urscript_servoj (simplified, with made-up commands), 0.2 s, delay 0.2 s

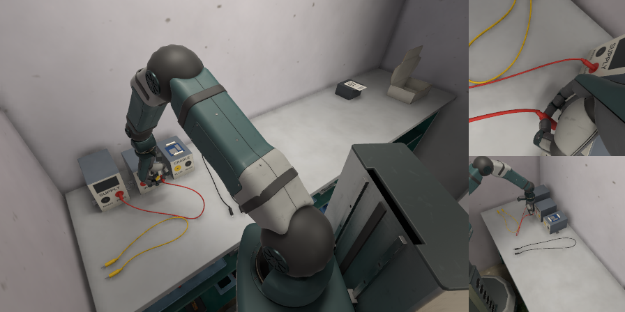R joints 49 52 88 38 -70, 406 -419 97, -55 -25 -80, 76 26 -60, 0, tips 18 36 105, 19 56 108, 7 45 62. Torso joints 734. Base. Camera 189 206 758, -4 -75 -66, -100 5 1
servoj([0.8481, 0.8998, 1.5288, 0.6625, -1.2139])
rq_move(255)
set_thumb([0.018, 0.036, 0.105])
set_index([0.019, 0.056, 0.108])
set_middle([0.007, 0.045, 0.062])
set_torso([0.734])
set_base([0.000, 0.000, 0.0000])

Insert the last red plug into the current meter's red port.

servoj([0.7579, 1.1210, 1.2402, 0.8162, -1.3390])
set_thumb([0.020, 0.055, 0.094])
set_index([0.023, 0.036, 0.094])
set_base([0.000, 0.000, -0.0005])
